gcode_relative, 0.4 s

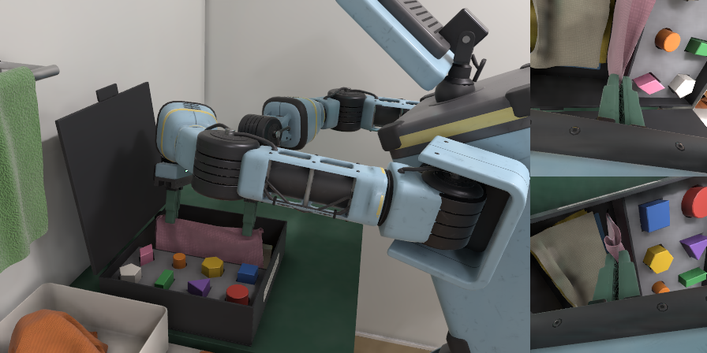R 439 190 130, -8 27 -96, -30 91 29, 3. L 604 242 128, -9 27 -96, -30 91 28, 2. Base. Camera -6 925 629, 45 -80 -40, -86 -51 6

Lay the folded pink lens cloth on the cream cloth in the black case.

T1 G91 G1 X3.8 Y-8.9 Z-21.4 A-2.9 B-0.6 C-0.1 S5.2
T2 G91 G1 X2.8 Y-10.3 Z-21.5 A-2.7 B-1.3 C0.1 S3.9
